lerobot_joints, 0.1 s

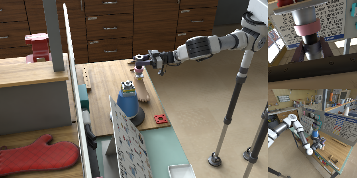R joints -25 102 128 129 7 -102 52, 759 -157 982, 100 0 1, 0 100 0, 39. Torso joints 668. Base. Camera 1105 1155 1865, -20 -76 -62, -97 23 3
{"j1.pos": -25.0, "j2.pos": 102.4, "j3.pos": 127.8, "j4.pos": 129.0, "j5.pos": 6.7, "j6.pos": -101.9, "j7.pos": 52.2, "grip.pos": 35, "t1.pos": 668.3, "forward.pos": 0.0, "left.pos": 0.0, "turn_left.pos": 0.0}

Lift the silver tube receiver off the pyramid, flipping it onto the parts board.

{"j1.pos": -24.8, "j2.pos": 101.8, "j3.pos": 128.4, "j4.pos": 128.6, "j5.pos": 7.2, "j6.pos": -102.2, "j7.pos": 52.1, "grip.pos": 27, "t1.pos": 668.4, "forward.pos": 0.1, "left.pos": 0.1, "turn_left.pos": 0.0}
